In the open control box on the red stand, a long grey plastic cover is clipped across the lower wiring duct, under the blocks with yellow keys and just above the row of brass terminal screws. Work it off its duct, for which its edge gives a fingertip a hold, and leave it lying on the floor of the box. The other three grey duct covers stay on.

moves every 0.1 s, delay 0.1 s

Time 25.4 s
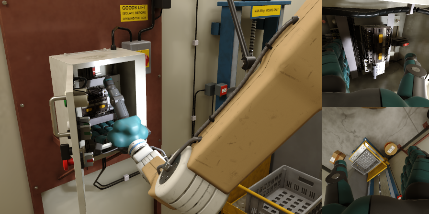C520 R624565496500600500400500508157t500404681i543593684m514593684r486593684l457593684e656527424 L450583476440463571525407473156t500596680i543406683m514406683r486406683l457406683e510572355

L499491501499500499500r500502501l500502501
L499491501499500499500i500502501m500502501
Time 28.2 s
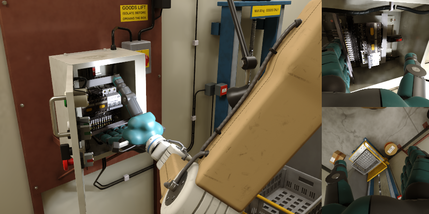C520 R624565495500600500400500508157t500404681i543593684m514593684r486593684l457593684e656527424 L461582469433471569522404481156t500596680i543407684m514407684r486407684l457407684e513575344

hold
hold
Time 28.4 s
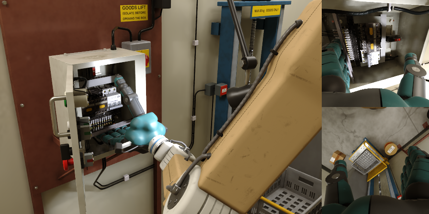C520 R624565496499600500400500508157t500404681i543593684m514593684r486593684l457593684e656527424 L462582468433471568522404481156t500596680i543407684m514407684r486407684l457407684e513575344

hold
hold
Lt500503498i500497498m500497498r500497498l500497498
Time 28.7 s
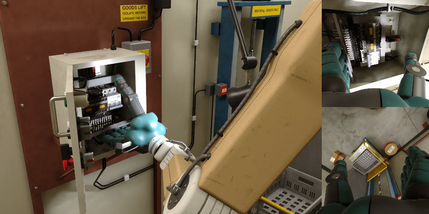C520 R624565496500600500400500508157t500404681i543593684m514593684r486593684l457593684e656527424 L461582468433471568522404481156t500596680i543407684m514407684r486407684l457407684e513575344

Lt500512493i500488493m500488493r500488493l500488493
Lt500521486i500481489m500481489r500481489l500481489
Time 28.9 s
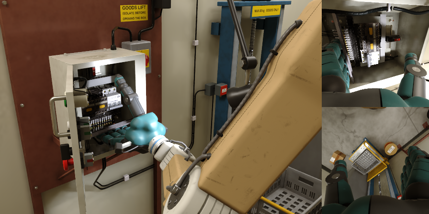C520 R624565495499600500400500508157t500404681i543593684m514593684r486593684l457593684e656527424 L462582468433471568522404481156t500599679i543403681m514403681r486403681l457403681e513575344

Lt500523484i500477485m500477485r500477485l500477485
Lt500519485i500482488m500482488r500482488l500482488
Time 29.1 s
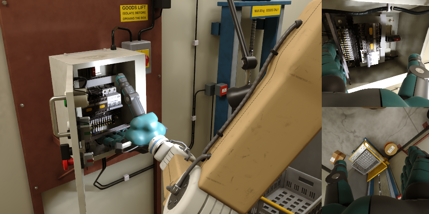C520 R624565495499600500400500508157t500404681i543593684m514593684r486593684l457593684e656527424 L462582468433471568522404481156t500612671i543389673m514389673r486389673l457389673e513575344

hold
hold
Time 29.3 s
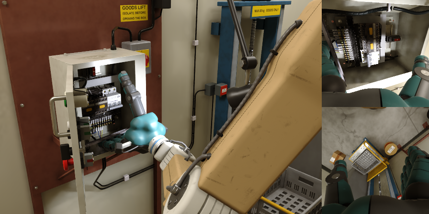C520 R624565495499600500400500508157t500404681i543593684m514593684r486593684l457593684e656527424 L461582468433471568522404481156t500620664i543380667m514380667r486380667l457380667e513575344

hold
hold
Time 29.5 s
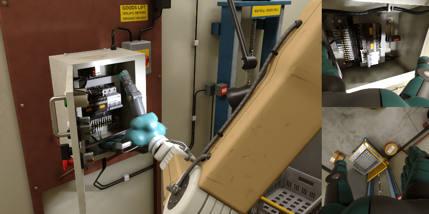C520 R624565495500600500400500508157t500404681i543593684m514593684r486593684l457593684e656527424 L461582468433471568522404481156t500623661i543379666m514379666r486379666l457379666e513575344

L497497501496499496500
L494497504492499492500
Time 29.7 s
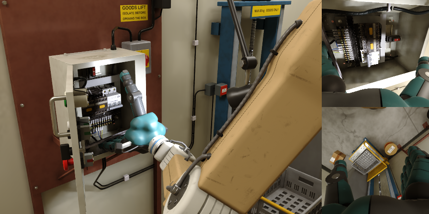C520 R624565496499600500400500508157t500404681i543593684m514593684r486593684l457593684e656527424 L461582468432474568520403483156t500624661i543378666m514378666r486378666l457378666e513574343

L492496506490500489500
L492497507489500488500
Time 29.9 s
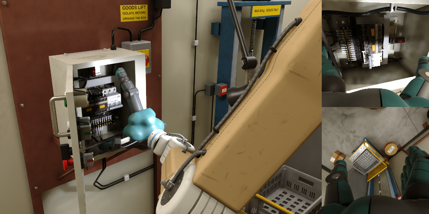C520 R624565496499600500400500508157t500404681i543593684m514593684r486593684l457593684e656527424 L459582470430485570512401491156t500624661i543378666m514378666r486378666l457378666e509571343

L492498508490500489500
L493499508490500490500
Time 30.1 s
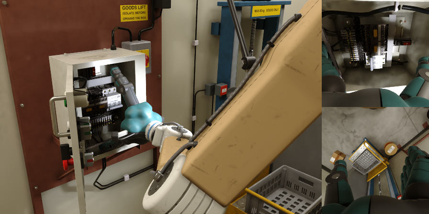C520 R624565495500600500400500508157t500404681i543593684m514593684r486593684l457593684e656527424 L457582472429496570504400499156t500624661i543378666m514378666r486378666l457378666e504568343

L493499507491500491500
L494499505492500492500
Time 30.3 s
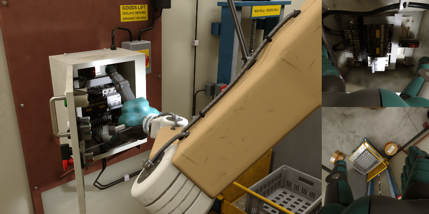C520 R624565496500600500400500508157t500404681i543593684m514593684r486593684l457593684e656527424 L455583474429506570497400506156t500623661i543378666m514378666r486378666l457378666e500564345

L497499502494500494500
L501498499497500496500
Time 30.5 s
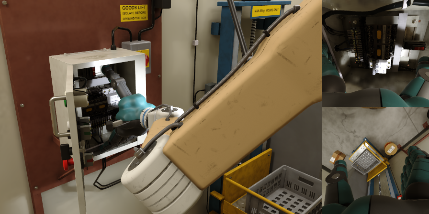C520 R624565496500600500400500508157t500404681i543593684m514593684r486593684l457593684e656527424 L454583475429513570492401511156t500623661i543378666m514378666r486378666l457378666e497561346

L503497496499500498500
L504496495
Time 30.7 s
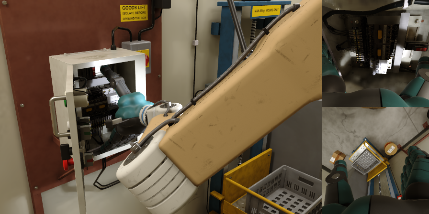C520 R624565496500600500400500508157t500404681i543593684m514593684r486593684l457593684e656527424 L455583474430515569490401512156t500623661i543378666m514378666r486378666l457378666e497560346

hold
L501497498500500500500
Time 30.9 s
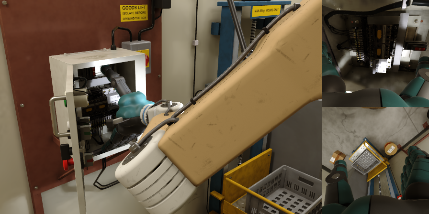C520 R624565495499600500400500508157t500404681i543593684m514593684r486593684l457593684e656527424 L455583474430515570490401512156t500623661i543378666m514378666r486378666l457378666e496560345

hold
hold
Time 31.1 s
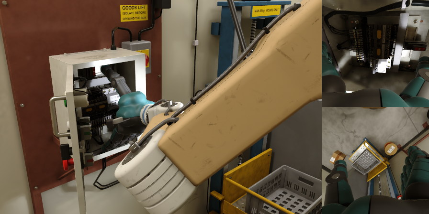C520 R624565496499600500400500508157t500404681i543593684m514593684r486593684l457593684e656527424 L455583474430516570490401512156t500623661i543378666m514378666r486378666l457378666e496560345

L506494492504501504500
L513490485509502509500
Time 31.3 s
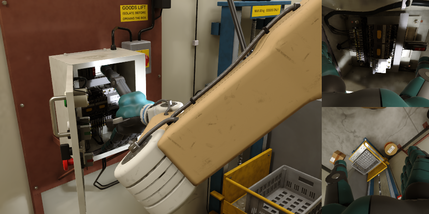C520 R624565496500600500400500508157t500404681i543593684m514593684r486593684l457593684e656527424 L456582473430512570492401510156t500623661i543378666m514378666r486378666l457378666e497561344

L518489478512502511500
L521488474513502512500
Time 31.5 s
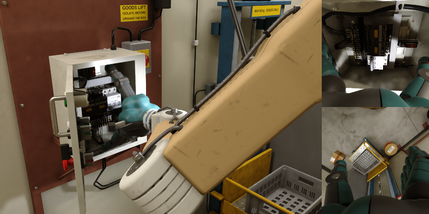C520 R624565495500600499400500508157t500404681i543593684m514593684r486593684l457593684e656527424 L459580469431501572500400502156t500623661i543378666m514378666r486378666l457378666e500564339

L526491470513502512500
L530491467513502512500
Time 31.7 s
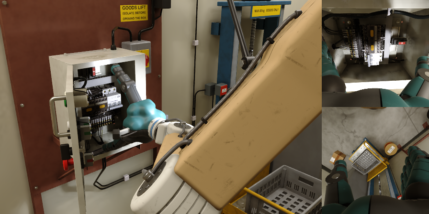C520 R624565495500600499400500508157t500404681i543593684m514593684r486593684l457593684e656527424 L464578463432489573509401492156t500622662i543378666m514378666r486378666l457378666e506567333

L530496464511502510500
L528497465509503508500
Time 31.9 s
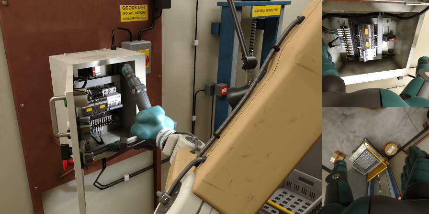C520 R624565495499600499400500508157t500404681i543593684m514593684r486593684l457593684e656527424 L471577455434478572515402484156t500623661i543378666m514378666r486378666l457378666e512571326

L522498471
L515498479502502502500
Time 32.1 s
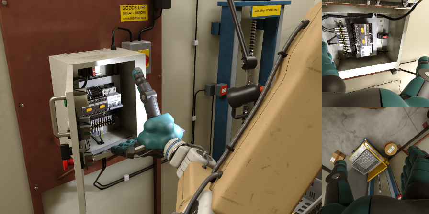C520 R624565495499600500400500508157t500404681i543593684m514593684r486593684l457593684e656527424 L475577449437473572518404480156t500623661i543378666m514378666r486378666l457378666e516571321

L508497488
L503498496
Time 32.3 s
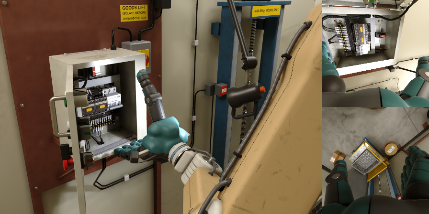C520 R624565495500600499400500508157t500404681i543593684m514593684r486593684l457593684e656527424 L477577446438473573518404480156t500623661i543378666m514378666r486378666l457378666e517571318

hold
hold
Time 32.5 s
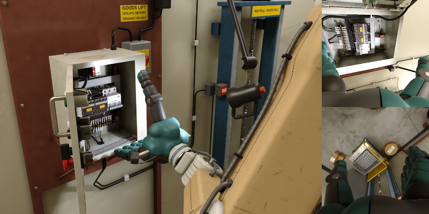C520 R624565496500600499400500508157t500404681i543593684m514593684r486593684l457593684e656526424 L477577446438472573519404479156t500623661i543378666m514378666r486378666l457378666e518571318

hold
hold
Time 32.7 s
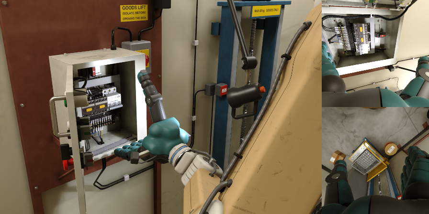C520 R624565496500600500400500508157t500404681i543593684m514593684r486593684l457593684e656527424 L477577446438472573519404479156t500623661i543378666m514378666r486378666l457378666e518571318

hold
L501498498
